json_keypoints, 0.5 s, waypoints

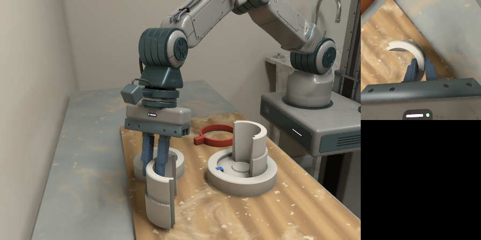R 648 409 100, 17 23 -96, 81 -58 1, 16. Base. Camera 703 919 416, -19 -90 -39, -97 22 -3
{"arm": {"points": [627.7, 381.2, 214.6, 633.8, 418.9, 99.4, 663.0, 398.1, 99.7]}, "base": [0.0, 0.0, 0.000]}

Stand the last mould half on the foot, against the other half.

{"arm": {"points": [521.9, 318.0, 256.6, 524.6, 353.6, 141.6, 543.3, 346.5, 141.6]}}
